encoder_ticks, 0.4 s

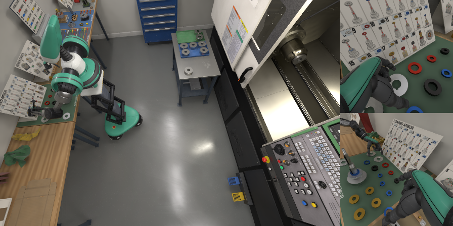R joints 20 46 -6 83 89 -82 -24, 458 -303 196, -29 42 -86, 83 56 0, 72, tips 15 -12 123, 15 105 124, 6 44 75, -10 40 66, -21 39 60. L joints 47 26 -59 55 88 -38 -6, 581 91 61, -16 -47 -87, -95 31 1, 57, tips 15 3 124, 15 -95 125, 6 -44 74, -10 -40 66, -21 -39 60. Torso joints 428. Base. Camera -684 943 1361, -4 -43 -90, -99 13 -2
2274,2568,1976,2989,3061,1112,1778,72,15,-12,123,15,105,124,6,44,75,-10,40,66,-21,39,60,2582,2344,1372,2669,3054,1619,1985,57,15,3,124,15,-95,125,6,-44,74,-10,-40,66,-21,-39,60,428,0,0,2048

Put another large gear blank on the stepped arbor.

2275,2568,1976,2989,3061,1112,1778,72,15,-12,123,16,106,124,6,43,74,-10,40,66,-21,39,60,2583,2346,1365,2668,3029,1643,2030,58,15,3,125,15,-95,125,6,-44,74,-10,-40,65,-21,-39,59,428,0,0,2048
